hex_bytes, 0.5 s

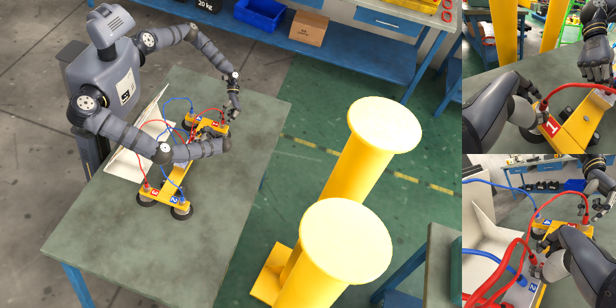R -4 1529 1307, -70 69 15, 21 0 98, 15, tips 15 26 124, 15 68 125, 6 44 74, -10 40 66, -21 39 60. L 133 1542 1459, -51 69 -51, -71 0 71, 15, tips 15 -26 124, 15 -68 126, 6 -43 74, -10 -40 66, -22 -40 59. Base. Camera 2478, 8 78 62, 99 -11 0

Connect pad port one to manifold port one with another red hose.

7815AE49F6567FD99CD9E8008008008008008008008008008008008008008008007AE7CD4F8800800800DA0800800800800800800800800800800800800800800800800800800
